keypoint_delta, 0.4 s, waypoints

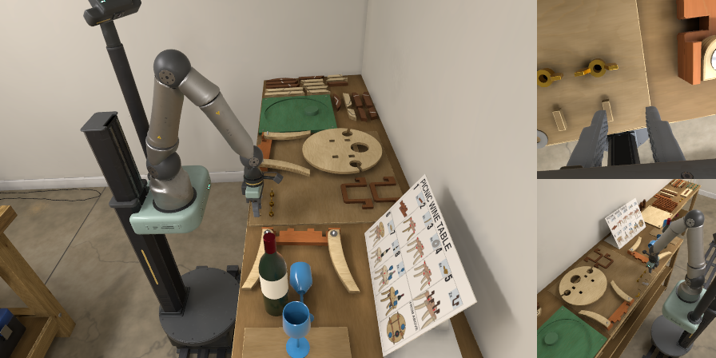R -108 873 929, -1 100 -7, -11 -7 -99, 36. Base. Camera 929, -5 62 78, 100 8 0

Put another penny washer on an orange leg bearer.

R479508586479496514525504518 B500500500
